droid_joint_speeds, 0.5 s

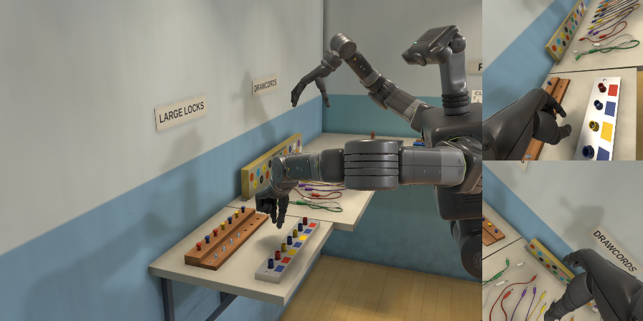R joints 118 60 -64 106 -96 102 -137, 480 -293 325, 0 0 -100, 100 0 0, 96, tips 15 -12 123, 21 106 124, 4 106 125, -13 107 122, -28 104 102. L joints 121 52 -120 109 99 -34 0, 514 149 64, 2 -4 -100, -61 79 -4, 7, tips 15 -31 125, 15 -62 125, 7 -44 74, -9 -40 66, -21 -39 59. Torso joints 177. Base. Camera 266 1295 583, 28 -92 -28, -96 -28 -4

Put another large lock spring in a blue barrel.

[-0.01, 0.01, 0.00, 0.01, 0.00, -0.01, 0.00, 0.00, 0.000, 0.000, 0.000, 0.000, 0.000, 0.000, 0.000, 0.000, 0.000, 0.000, 0.000, 0.000, 0.000, 0.000, 0.000, -0.33, -0.38, 0.24, -0.92, 0.51, -0.22, -0.72, 0.93, 0.000, 0.000, 0.000, 0.000, 0.000, 0.000, 0.000, 0.000, 0.000, 0.000, 0.000, 0.000, 0.000, 0.000, 0.000, 0.003, 0.000, 0.000, 0.000]
